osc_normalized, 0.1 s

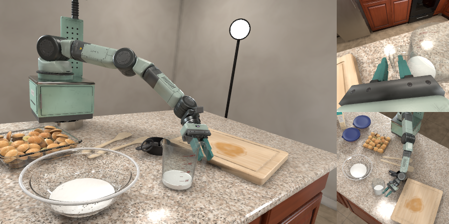R 736 261 88, 80 -24 -54, -23 -97 9, 30. Camera 1212 -310 400, -75 62 -23, 62 78 10

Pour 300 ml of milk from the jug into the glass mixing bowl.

[-0.063, 0.020, 0.050, 0.000, 0.000, 0.000, 0.36]
